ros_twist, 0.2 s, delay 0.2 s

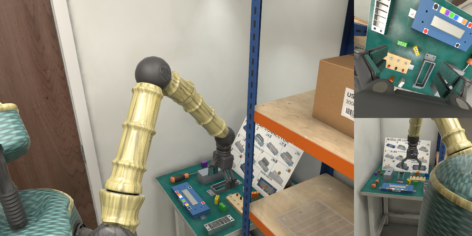R 548 -641 124, -1 7 -100, 91 41 2, 112. Camera -611 -378 1009, 90 -6 -43, -10 -99 -6

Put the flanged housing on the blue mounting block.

twist: {linear: {x: -0.014, y: -0.038, z: 0.007}, angular: {x: -0.09, y: 0.00, z: -0.04}}
gripper: {position: 0.112}
